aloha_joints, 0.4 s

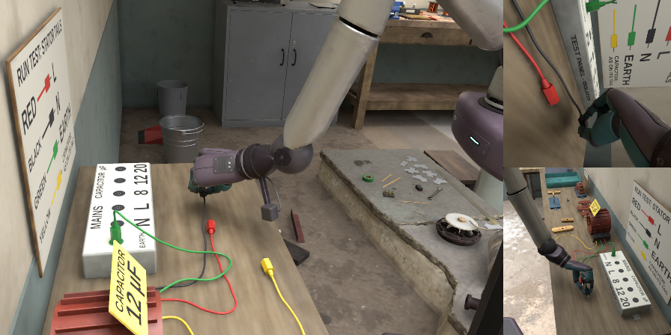R joints -24 66 -9 96 48 -43 -59, 640 37 43, 31 -63 -71, 94 30 15, 4, tips 15 32 124, 16 59 126, 7 44 64, -10 41 57, -22 41 51. Torso joints 759. Camera 491 869 509, 6 -90 -44, -99 -10 7
[-0.417, 1.158, -0.161, 1.683, 0.831, -0.752, -1.032, 0.05, 0.015, 0.032, 0.124, 0.016, 0.059, 0.126, 0.007, 0.044, 0.064, -0.010, 0.041, 0.057, -0.022, 0.041, 0.051, 0.759]

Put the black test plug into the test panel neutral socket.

[-0.309, 1.064, -0.052, 1.763, 0.636, -0.872, -0.687, 0.00, 0.015, 0.041, 0.122, 0.017, 0.050, 0.123, 0.007, 0.045, 0.063, -0.010, 0.043, 0.056, -0.022, 0.042, 0.051, 0.759]
